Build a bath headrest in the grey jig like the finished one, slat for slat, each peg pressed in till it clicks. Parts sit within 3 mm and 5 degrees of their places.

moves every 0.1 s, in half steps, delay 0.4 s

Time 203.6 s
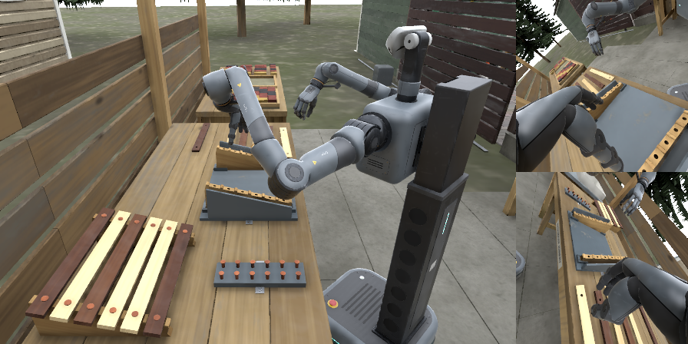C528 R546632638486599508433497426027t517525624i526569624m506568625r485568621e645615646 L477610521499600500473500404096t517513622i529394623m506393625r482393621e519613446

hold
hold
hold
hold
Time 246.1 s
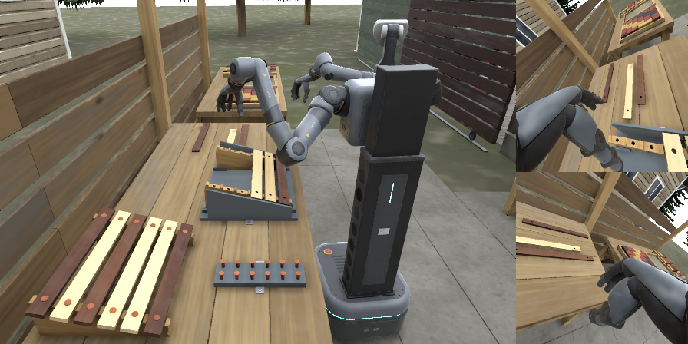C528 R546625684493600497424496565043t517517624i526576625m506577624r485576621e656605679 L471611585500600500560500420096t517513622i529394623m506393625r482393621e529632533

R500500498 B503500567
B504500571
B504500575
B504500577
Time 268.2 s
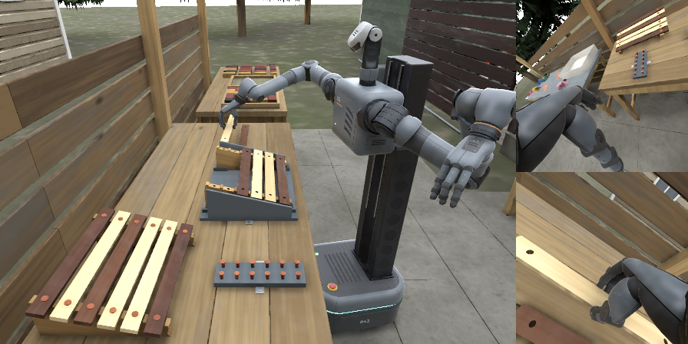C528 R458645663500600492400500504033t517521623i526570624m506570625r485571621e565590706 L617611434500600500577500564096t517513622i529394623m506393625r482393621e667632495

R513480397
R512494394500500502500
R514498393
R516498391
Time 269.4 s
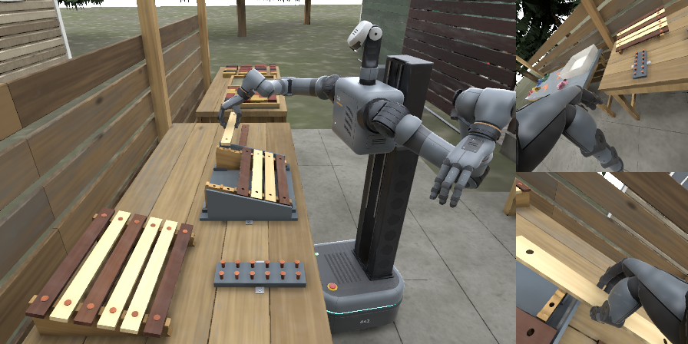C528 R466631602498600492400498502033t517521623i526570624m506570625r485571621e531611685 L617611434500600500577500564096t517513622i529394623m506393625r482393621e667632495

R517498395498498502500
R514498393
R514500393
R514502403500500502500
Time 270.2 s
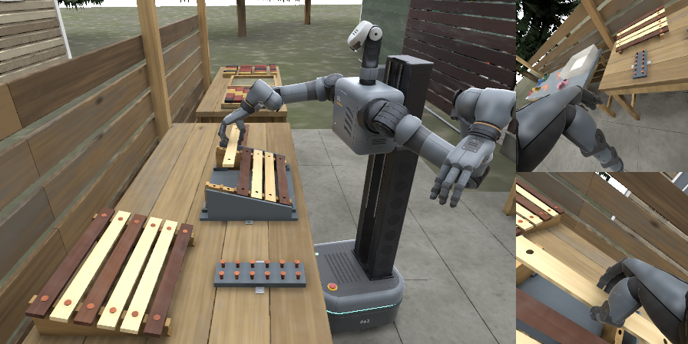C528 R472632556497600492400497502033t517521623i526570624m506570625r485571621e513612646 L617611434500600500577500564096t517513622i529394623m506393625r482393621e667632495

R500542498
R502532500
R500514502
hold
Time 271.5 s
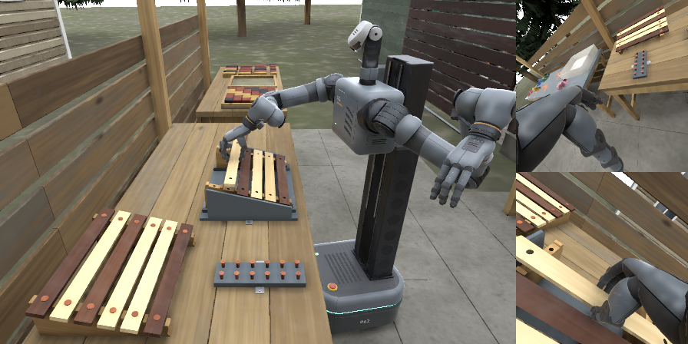C528 R472645548496600492400496501033t517521623i526570624m506570625r485571621e513617641 L617611434500600500577500564096t517513622i529394623m506393625r482393621e667632495

R496506501
R496500501
R496498501
hold
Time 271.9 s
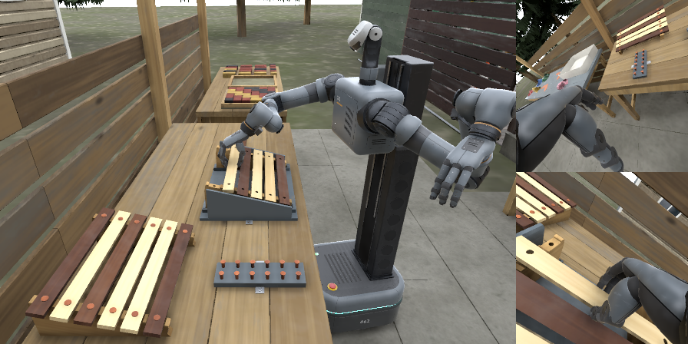C528 R471650548496600492400496501033t517521623i526570624m506570625r485571621e513618641 L617611434500600500577500564096t517513622i529394623m506393625r482393621e667632495

R498498500
hold
Rt501517496i499492498m500494498
Rt500506499i500497499m500498499r500499500
Rt500499500i500501500m500501500r500501500
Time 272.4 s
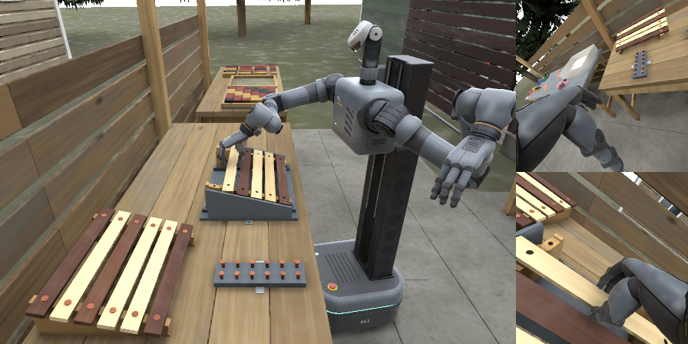C528 R470650548496600492400496501033t517521623i526570624m506570625r485571621e513619641 L617611434500600500577500564096t517513622i529394623m506393625r482393621e667632495

Rt500499500r500502500
Rt500499500i500502500m500502500r500503500
Rt500499500i500503500m500503500r500503500
R500500500502500500500t500497500i500504500m500504500r500504500
hold
Rt500499500i500502500m500503500
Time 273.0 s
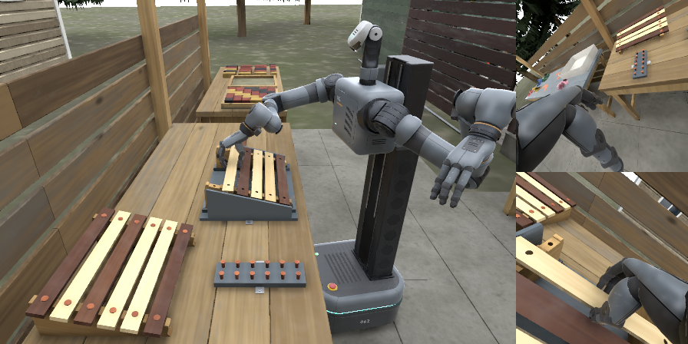C528 R470650548496600492400496501037t517518624i526571624m506571625r485572621e513618641 L617611434500600500577500564096t517513622i529394623m506393625r482393621e667632495

Rt500501500
R500498500i500501500
R500484502
R501468506500498500500t500498500i500504500m500503500r500503500
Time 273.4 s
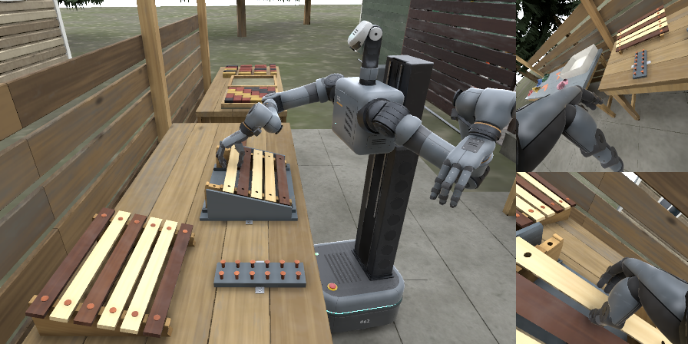C528 R470650548496600493400496501043t517515624i526575624m506575625r485576621e513618641 L617611434500600500577500564096t517513622i529394623m506393625r482393621e667632495

R502458530500490500500t500497500m500504500r500504500
R502458558500480500500e505484570
R503472586500472500500e517488603
R503484604500466500500e532490621
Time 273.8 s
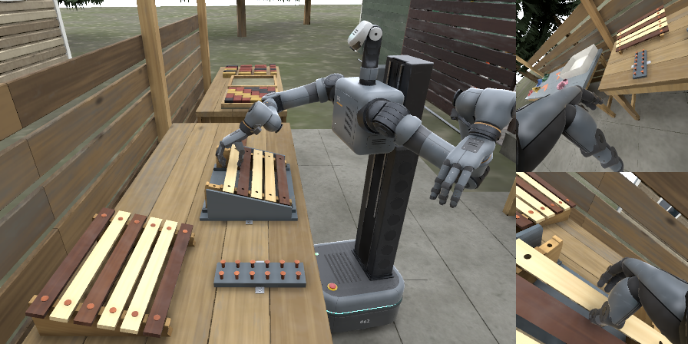C528 R470646548496600493400496500044t517516624i526576624m506577625r485577621e513617641 L617611434500600500577500564096t517513622i529394623m506393625r482393621e667632495

R504492606500464498500
R503494602502462498500
R503496588502462500500
R502496580500464500500
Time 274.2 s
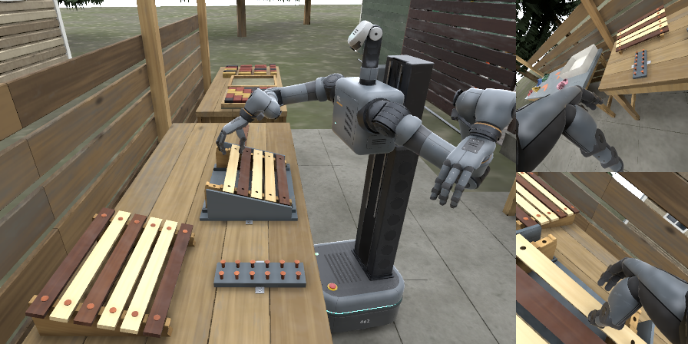C528 R471640565497600493402496481050t517514624i526579624m506580625r484580621e517614661 L617611434500600500577500564096t517513622i529394623m506393625r482393621e667632495

R501496568500464498500
R502498558502464498500
R500498546502464500500
R499500536500464500500
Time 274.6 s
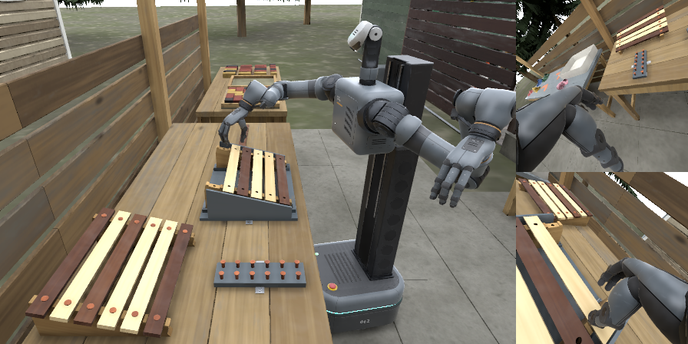C528 R472639586500600493411497454050t517514624i526579624m506580625r484580621e529611683 L617611434500600500577500564096t517513622i529394623m506393625r482393621e667632495

R500500534500462500500
R500500534502462500500e514480512
R500500534502464500500
R500500532500464500500
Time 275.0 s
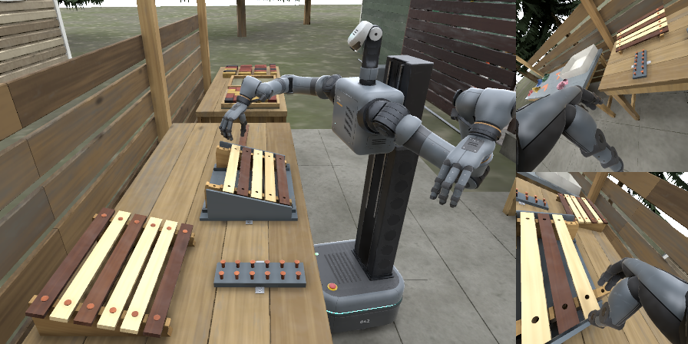C528 R472638596502600494428497431050t517514624i526579624m506580625r484580621e537607692 L617611434500600500577500564096t517513622i529394623m506393625r482393621e667632495

R500500532500462498500
R500500532502462498500
R500500530502464500500
R500500532502464500500
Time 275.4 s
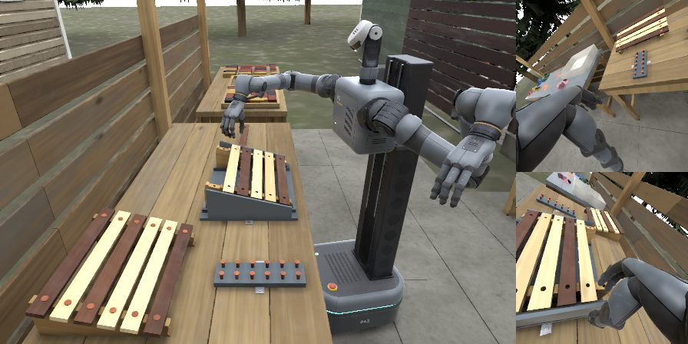C528 R472638604504600495449498414050t517514624i526579624m506580625r484580621e540604694 L617611434500600500577500564096t517513622i529394623m506393625r482393621e667632495

R502500532502462500500
R502500532500462500500
R500500532500464500500
R500500530502466500500
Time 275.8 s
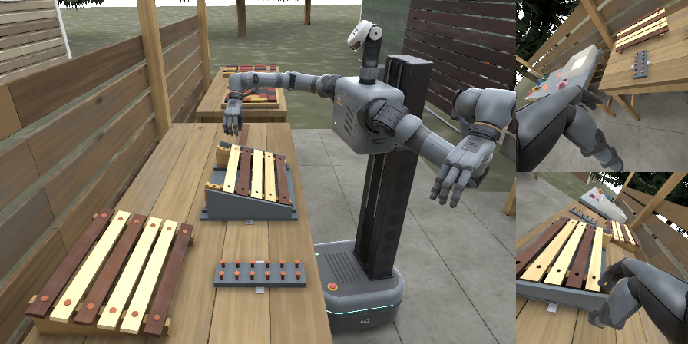C528 R472638611506600497475499403050t517514624i526579624m506580625r484580621e540605694 L617611434500600500577500564096t517513622i529394623m506393625r482393621e667632495

R500498518502478500500
hold
hold
hold
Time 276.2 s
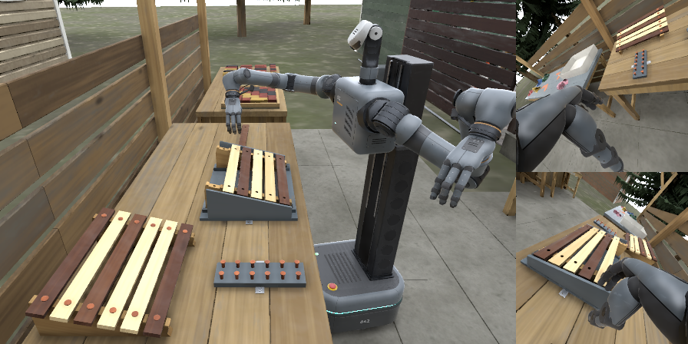C528 R473639618506600499503499400050t517514624i526579624m506580625r484580621e538606692 L617611434500600500577500564096t517513622i529394623m506393625r482393621e667632495

R500500514500486500500
R500500528500470500500
R500500532500464500500
R502502532502462500500
R502500532502462500500
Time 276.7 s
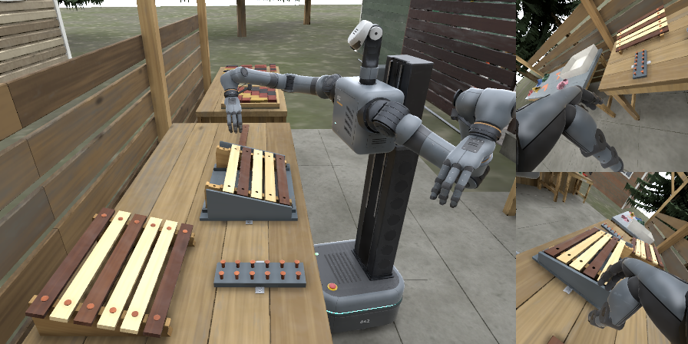C528 R473638619506600500508499400050t517514624i526579624m506580625r484580621e537607691 L617611434500600500577500564096t517513622i529394623m506393625r482393621e667632495

R502500532502462498500
R500500532502464498500
R500500532502464500500e486492488
R500500532502462500500e489478491
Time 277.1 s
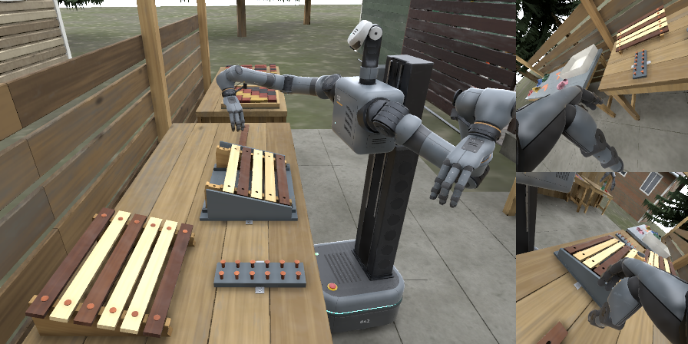C528 R473639626506600502535500406050t517514624i526579624m506580625r484580621e534608688 L617611434500600500577500564096t517513622i529394623m506393625r482393621e667632495

R502500532502462500500e489466493
R502500532500464500500e494464497
R503502536500464500500e496470497
R502508546502464500500e496472499
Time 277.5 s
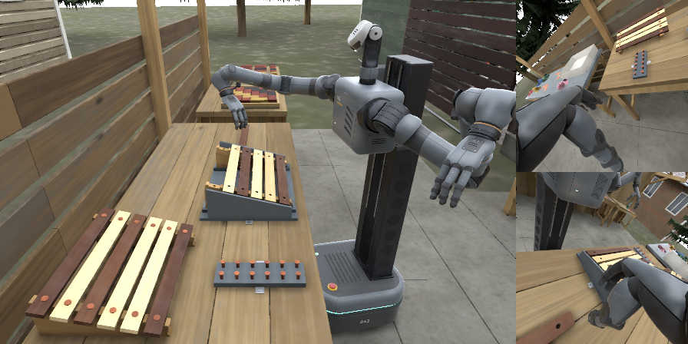C528 R474639633506600504560500420050t517514624i526579624m506580625r484580621e531606686 L617611434500600500577500564096t517513622i529394623m506393625r482393621e667632495

R501518554502464500500e500468500
R503526566500464500500e505464505
R504532578500464500500e511458509
R505542588502464500500e509474509
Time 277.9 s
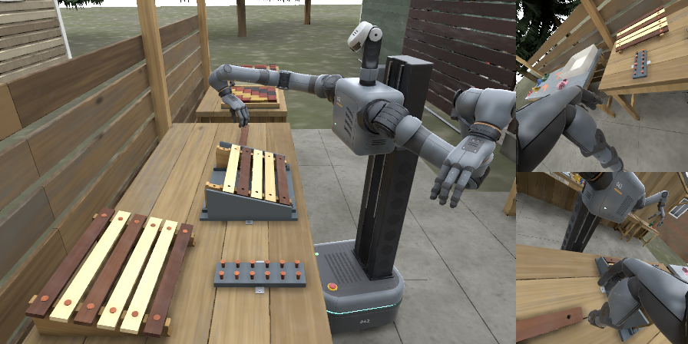C528 R474639641504600506580500440050t517514624i526579624m506580625r484580621e529598685 L617611434500600500577500564096t517513622i529394623m506393625r482393621e667632495

R504546594502466500500e511488511
R504550596500466500500e512498513
R504552594500466500500e514502512
R503558584502470500500e509512509
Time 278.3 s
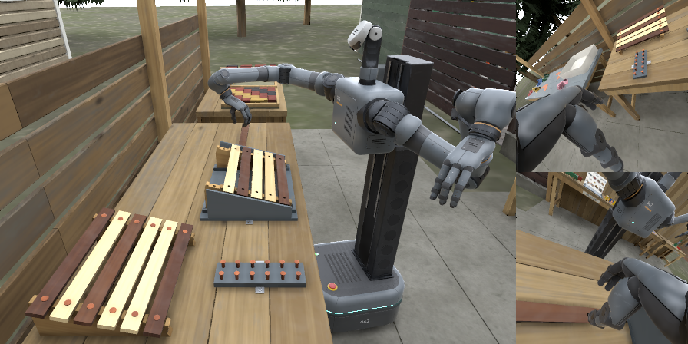C528 R475645657503600507593500464050t517514624i526579624m506580625r484580621e531591687 L617611434500600500577500564096t517513622i529394623m506393625r482393621e667632495

R503560568502476502500e503518508
R501556540502486502500e502518504
R500542516
R500524500
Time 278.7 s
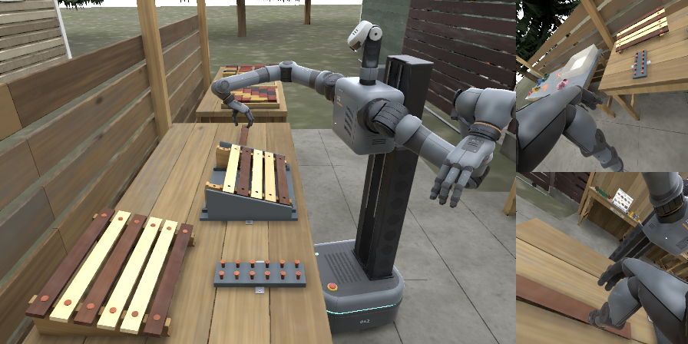C528 R476656678502600508599499488050t517514624i526579624m506580625r484580621e534592689 L617611434500600500577500564096t517513622i529394623m506393625r482393621e667632495

R502508498500500500500
hold
hold
hold
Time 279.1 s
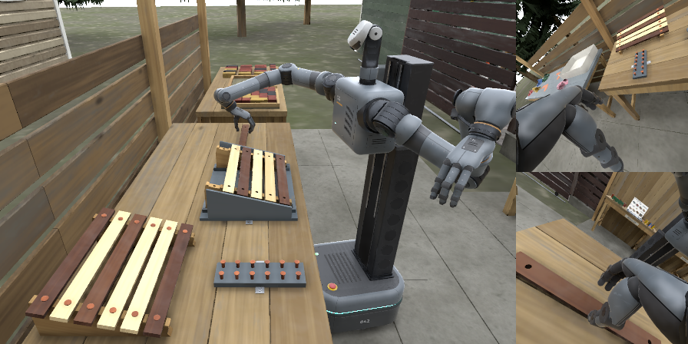C528 R476667685501600509600500497050t517514624i526579624m506580625r484580621e534595689 L617611434500600500577500564096t517513622i529394623m506393625r482393621e667632495

R498508498
R498518498
R498530498500498500500
R498536500t500504500i500498501m500497500r500497500
R500530502m500499500r500496500
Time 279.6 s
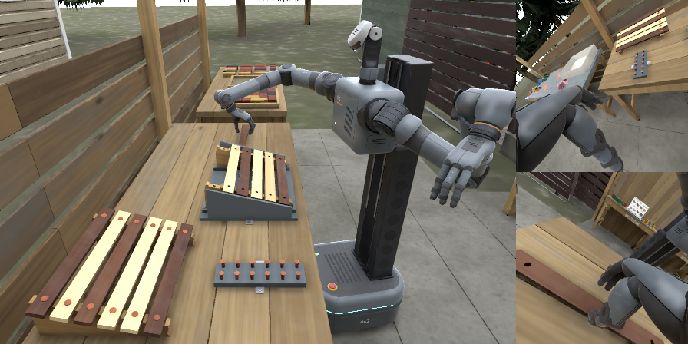C528 R476667685500600509600500497050t517514624i526579624m506580625r484580621e534596689 L617611434500600500577500564096t517513622i529394623m506393625r482393621e667632495

R500522500t501511499i500495500m500497500
R500510500t500501500i500499500m500499500r500498500
R500504500t500507499i500495499m500497500r500495500
Rt500497500i500499500r500499500
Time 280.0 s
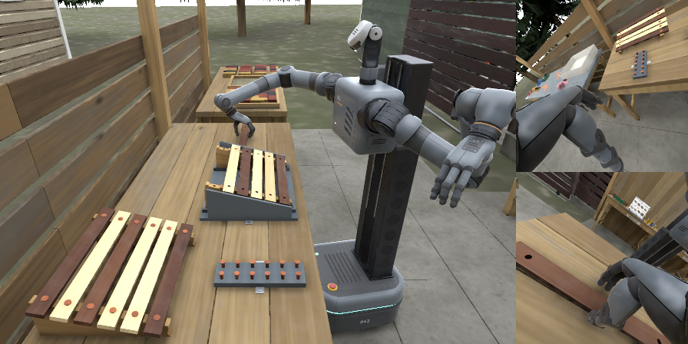C528 R476674685501600509600500498047t517515624i526578625m506579625r485579621e532599688 L617611434500600500577500564096t517513622i529394623m506393625r482393621e667632495

Rt500498500i500501500m500497500
Ri500501500r500498500
Rm500495500r500495500
hold
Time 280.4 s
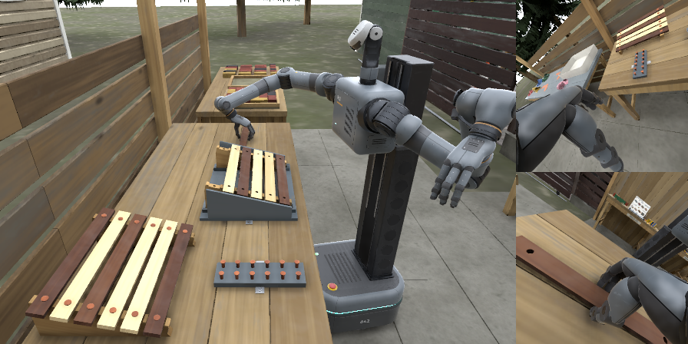C528 R476676685501600509600500498039t517521623i526574624m506578624r485574621e532599688 L617611434500600500577500564096t517513622i529394623m506393625r482393621e667632495

Rm500496500r500501500
Rm500496500r500502500
hold
Rm500496500
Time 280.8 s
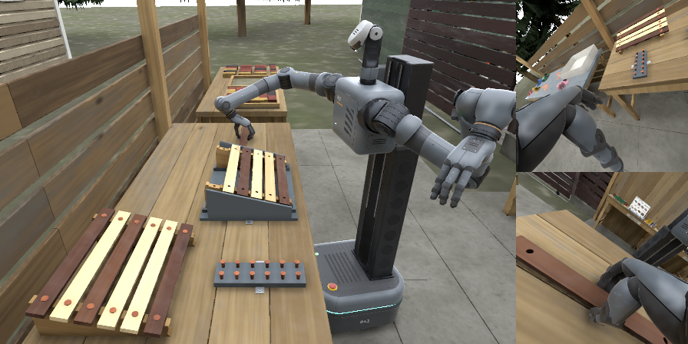C528 R476676685501600509600499498040t517518623i526575625m506575624r485571621e532599688 L617611434500600500577500564096t517513622i529394623m506393625r482393621e667632495

Rm500496500
hold
Rt500508499i500496500m500499500r500499500
Rt501516498i499492499m500498500r500498500
Rt502523495i499488498m500496499r500497500
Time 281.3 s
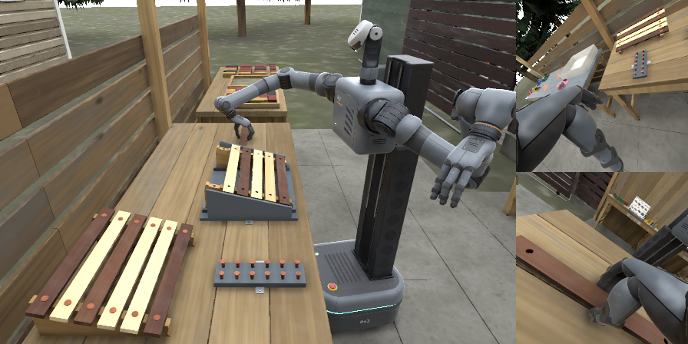C528 R476676685501600509600499498039t517518623i526575625m506571624r485573621e532599688 L617611434500600500577500564096t517513622i529394623m506393625r482393621e667632495

Rm500494499
Rt502521495i499488497m500491498r500497499
Rr500496499
hold
Rr500498500
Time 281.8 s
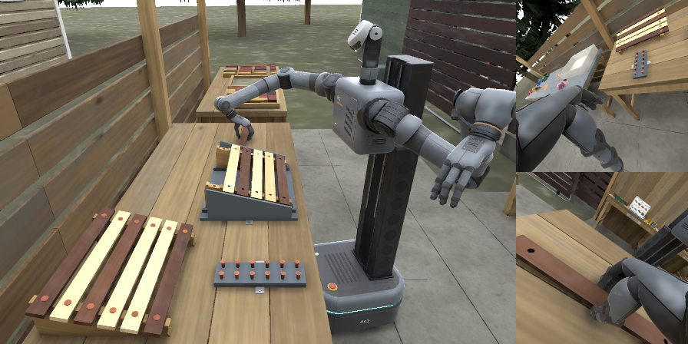C528 R476676685501600509600500498033t517522623i526572624m506572624r485572621e532599688 L617611434500600500577500564096t517513622i529394623m506393625r482393621e667632495

R498500500
R498486500
R500466498
R499434490500502502500
R499410478500506500500e504460503
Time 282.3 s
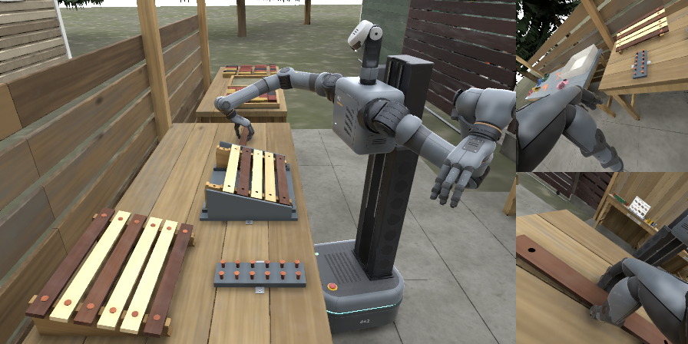C528 R476676685501600509600500498033t517522623i526571624m506571624r485571621e532599688 L617611434500600500577500564096t517513622i529394623m506393625r482393621e667632495

R498400466500508500500i499489498r500497499e500456498
R494402456500510500500e497448490
R496406450500514498500e493438481
R495408446498520498500e490430473
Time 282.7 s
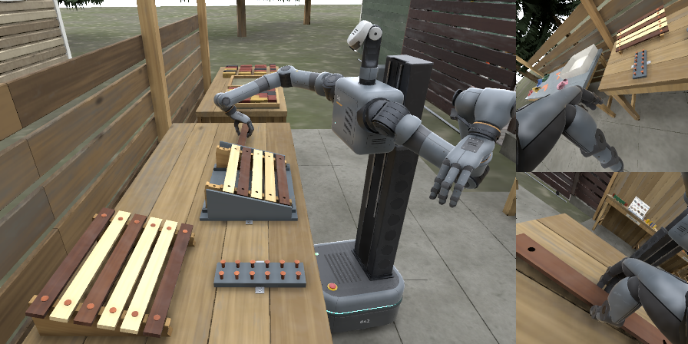C528 R475666683500600509600500496033t517522623i526571624m506571624r485571621e534594689 L617611434500600500577500564096t517513622i529394623m506393625r482393621e667632495

R495422442498526500500e491446475
R494440438500532500500e491468479
R495468444500536498500e492486485
R494486450498538498500
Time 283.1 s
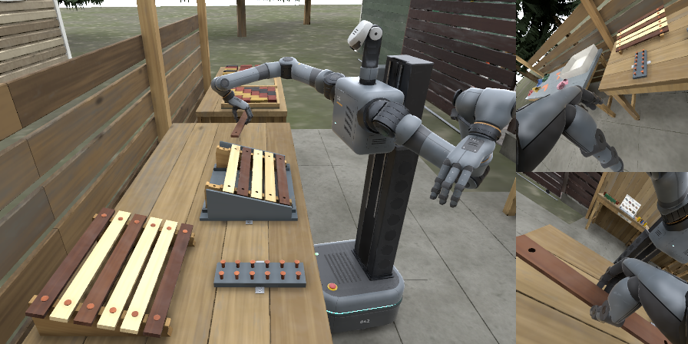C528 R474645674501600509599500487033t517522623i526571625m506571624r485571621e533581686 L617611434500600500577500564096t517513622i529394623m506393625r482393621e667632495

R494496452498538500500
R494498454498536500500
R496498454498536500500
R496500454500538500500
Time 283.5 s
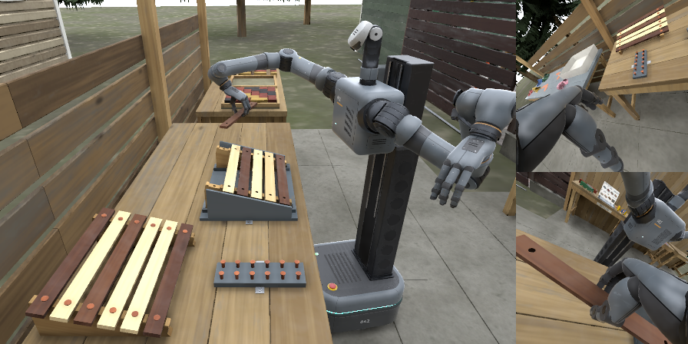C528 R473634661503600508593500463033t517522623i526571625m506571624r485571621e531576682 L617611434500600500577500564096t517513622i529394623m506393625r482393621e667632495

R494500454500536500500
R494500454498536500500
R496500454498536500500e509490505
R496498456498536500500e509488505
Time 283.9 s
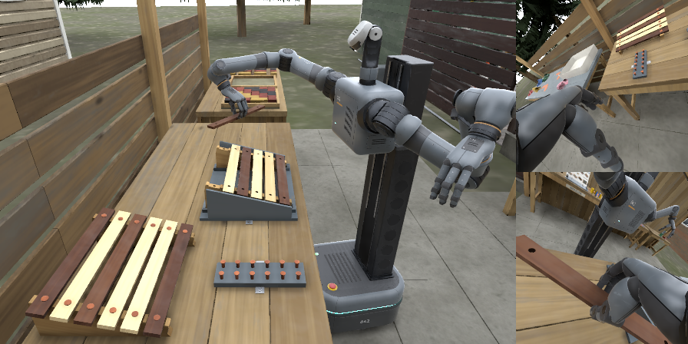C528 R472633651505600506579500438033t517522623i526571625m506571624r485571621e531576682 L617611434500600500577500564096t517513622i529394623m506393625r482393621e667632495

R496498454498536500500
R496500454498536500500
R494498454498538502500
R494498456500538502500
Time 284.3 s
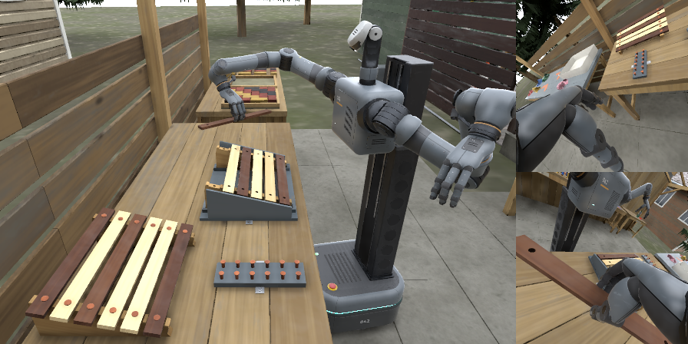C528 R471634640507600504559500419033t517522623i526571625m506571624r485571621e532574683 L617611434500600500577500564096t517513622i529394623m506393625r482393621e667632495

R496498456500536500500
R496500454498536500500t501521495r500498500
R496500454498536500500e511488505
R496498456498536500500e510486503
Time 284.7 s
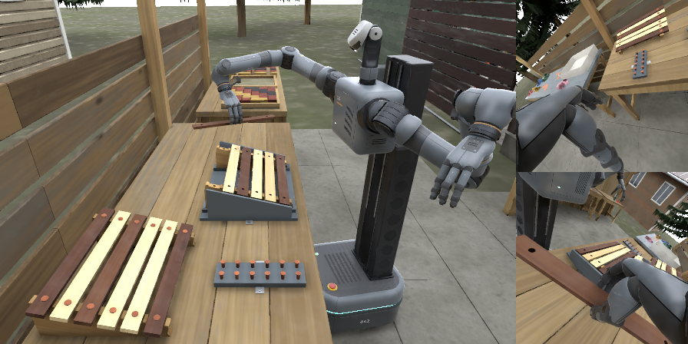C528 R469633630507600502534499406033t517522623i526571625m506571624r485571621e535573685 L617611434500600500577500564096t517513622i529394623m506393625r482393621e667632495

R496498454498536502500e510488503
R497500458498534502500e508490503
R499498474500522500500
hold
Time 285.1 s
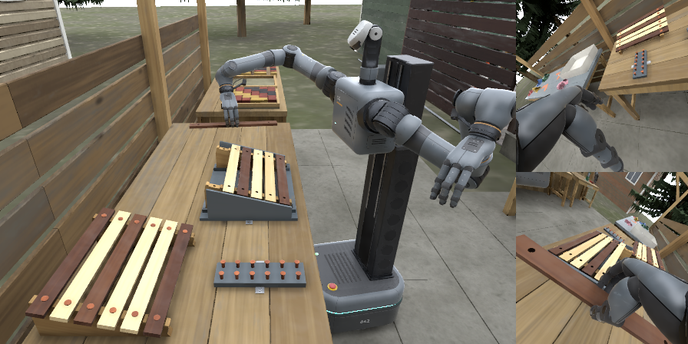C528 R468633620507600499507499400033t517522623i526571625m506571624r485571621e537571686 L617611434500600500577500564096t517513622i529394623m506393625r482393621e667632495

hold
R500500500
R499500496498502500500
R497500480498514500500
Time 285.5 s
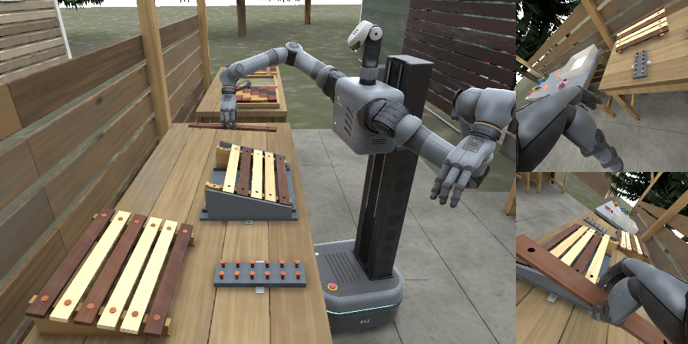C528 R468633613507600498487499401033t517522623i526571625m506571624r485571621e538570686 L617611434500600500577500564096t517513622i529394623m506393625r482393621e667632495

R497498464500528500500
R496498454500536500500
R496500452500538502500
R498500454500536502500
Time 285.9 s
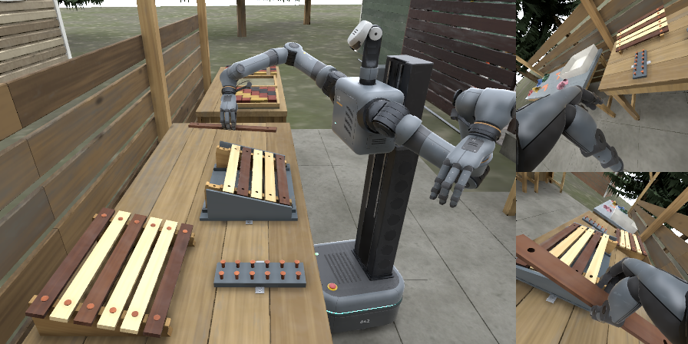C528 R468633612506600497485498401033t517522623i526571625m506571624r485571621e538570686 L617611434500600500577500564096t517513622i529394623m506393625r482393621e667632495

R498498454498536500500e497470478
R496498454498538500500
R496498454500538500500
R496500454500536500500
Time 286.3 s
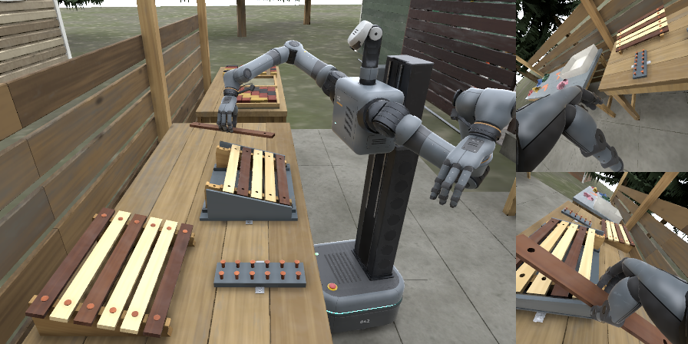C528 R466633602505600496459498409033t517522623i526571625m506571624r485571621e538566684 L617611434500600500577500564096t517513622i529394623m506393625r482393621e667632495

R496500454498536500500
R496500454498538500500e485484466
R496500454498538500500e480496470
R496500454498538500500
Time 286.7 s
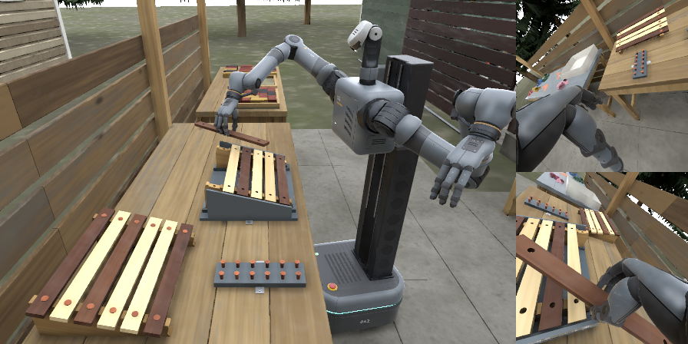C528 R465633592503600494436498424033t517522623i526571625m506571624r485571621e536558677 L617611434500600500577500564096t517513622i529394623m506393625r482393621e667632495

R496498454498538500500
R496498452498538500500
R496498452500538500500
R496500452500538500500
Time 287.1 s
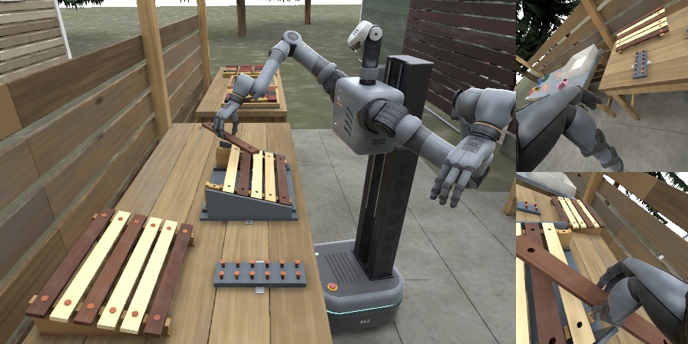C528 R464633582501600492417497444033t517522623i526571625m506571624r485571621e532556669 L617611434500600500577500564096t517513622i529394623m506393625r482393621e667632495

R495498448498536500500
R493494430500534500500e481492414
R491492414500532500500e482494395
R493504416500526502500e483506403
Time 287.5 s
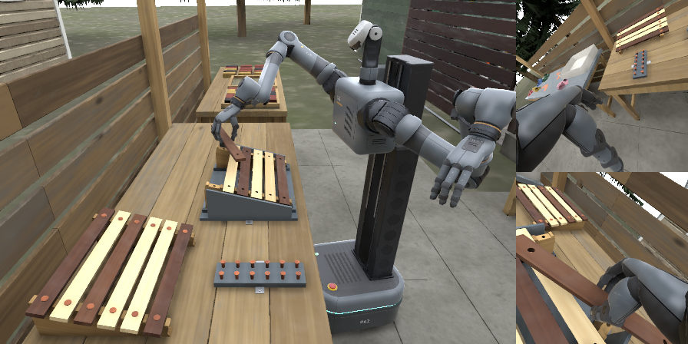C528 R463633570499600492404496473033t517522623i526571625m506571624r485571621e527555658 L617611434500600500577500564096t517513622i529394623m506393625r482393621e667632495

R495522434500518502500e486516423
R495534464
R499534490498502500500
R500520502
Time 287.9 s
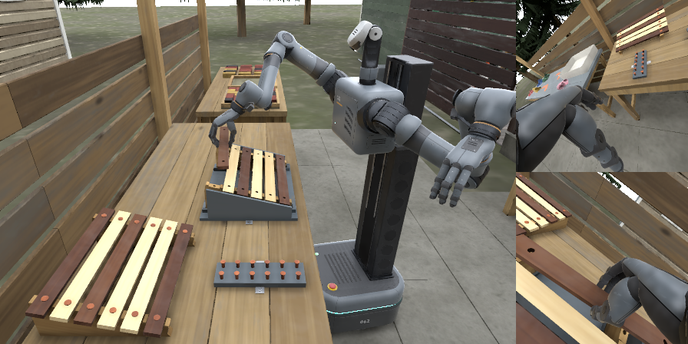C528 R462632555497600492400496495033t517522623i526571625m506571624r485571621e523555638 L617611434500600500577500564096t517513622i529394623m506393625r482393621e667632495

hold
R500500500
R500500500
hold
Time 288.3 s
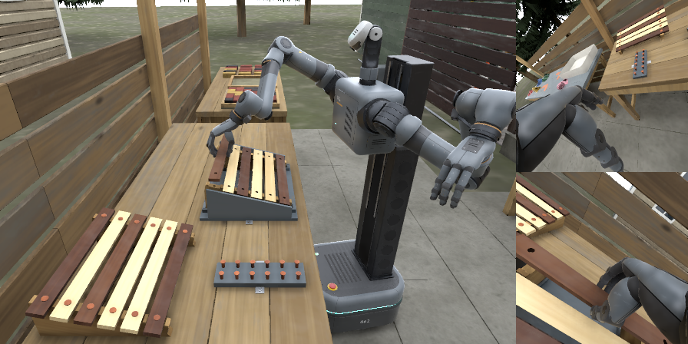C528 R461639549496600492400496501033t517522623i526571625m506571624r485571621e521558632 L617611434500600500577500564096t517513622i529394623m506393625r482393621e667632495

hold
hold
R498510500502498502500
R494520499502496502500
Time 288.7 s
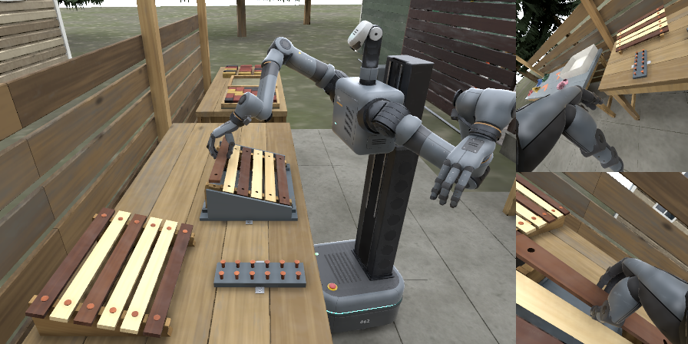C528 R461640549496600492400496500033t517522623i526571625m506571624r485571621e520558632 L617611434500600500577500564096t517513622i529394623m506393625r482393621e667632495

R492526499502496500500
R492526501
R494520501
R496512501
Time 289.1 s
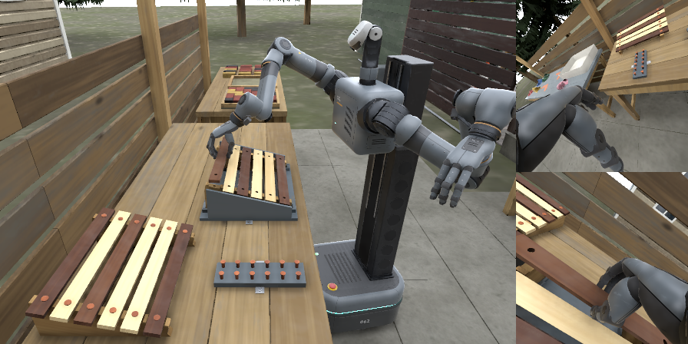C528 R461641549495600492400495499033t517522623i526571625m506571624r485571621e520560631 L617611434500600500577500564096t517513622i529394623m506393625r482393621e667632495

R496504501
R496500501
R496498501
hold
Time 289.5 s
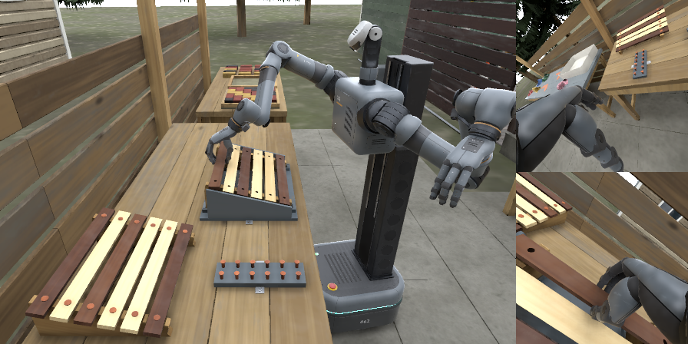C528 R459646549496600493400495498033t517522623i526571625m506571624r485571621e518562630 L617611434500600500577500564096t517513622i529394623m506393625r482393621e667632495

hold
hold
Rt501511498i500495499m500496499
Rt500501500i500501500m500499500r500501500
